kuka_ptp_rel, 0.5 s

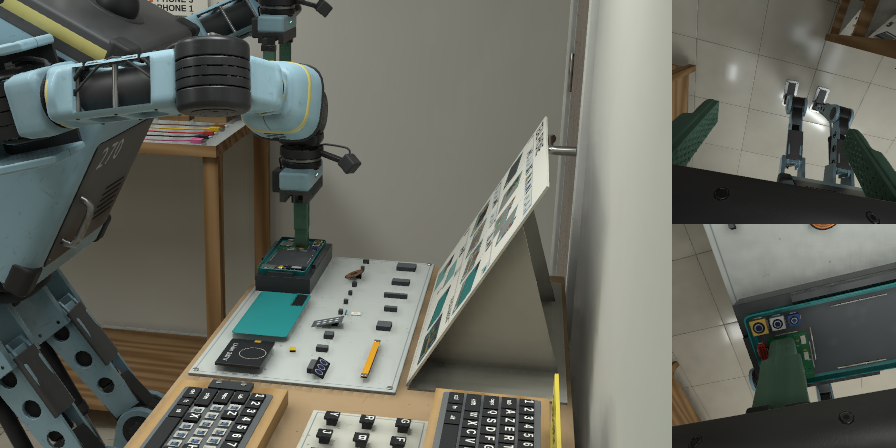R joints 131 21 -110 110 -83 72 86, 434 -59 897, 1 0 -100, -1 -100 0, 0. L joints 140 57 -77 131 122 -105 80, 328 231 1105, 0 0 -100, 0 -100 0, 110. Torso joints 401. Base. Camera 757 -1616 1405, -16 94 -29, 98 17 1

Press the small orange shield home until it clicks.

R: PTP_REL {A1 0.26, A2 0.03, A3 0.42, A4 -0.37, A5 0.55, A6 0.51, A7 -0.99}
R: GRIP(0.3)
L: PTP_REL {A1 0.03, A2 0.02, A3 0.01, A4 0.09, A5 0.04, A6 0.02, A7 0.07}
